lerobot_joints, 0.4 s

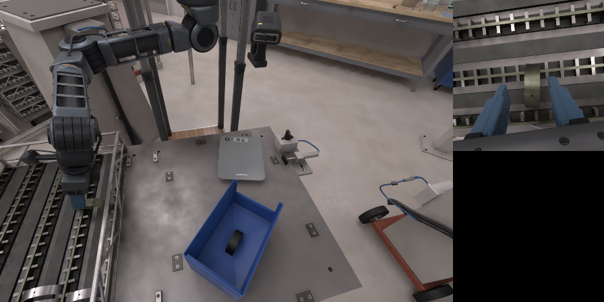R joints 77 89 -91 90 -112 91 99, 797 -424 99, 3 -35 -94, -100 -7 -1, 52. Torso joints 350. Camera 1165 -127 610, -64 20 -74, 25 97 4
{"j1.pos": 77.4, "j2.pos": 88.7, "j3.pos": -91.4, "j4.pos": 90.0, "j5.pos": -111.9, "j6.pos": 91.2, "j7.pos": 99.1, "grip.pos": 56, "t1.pos": 349.6}

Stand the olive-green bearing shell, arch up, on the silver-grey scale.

{"j1.pos": 76.7, "j2.pos": 87.1, "j3.pos": -92.6, "j4.pos": 87.3, "j5.pos": -113.0, "j6.pos": 91.5, "j7.pos": 103.5, "grip.pos": 56, "t1.pos": 349.5}
